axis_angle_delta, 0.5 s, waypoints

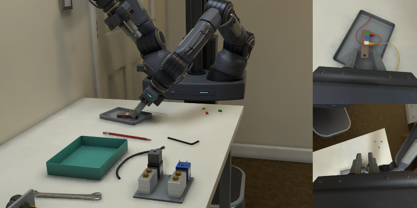R 427 -162 1049, -15 59 -80, 29 80 53, 16. L 599 -125 802, -1 -64 -76, -100 1 0, 34. Camera 1965 296 1249, -93 -24 -28, -24 97 -3

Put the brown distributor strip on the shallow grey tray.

right position: 0.0 0.0 0.0; rotation: 0.05 0.38 0.92 0.1
left position: 0.0 4.5 10.8; rotation: 0.13 -0.61 0.78 0.2
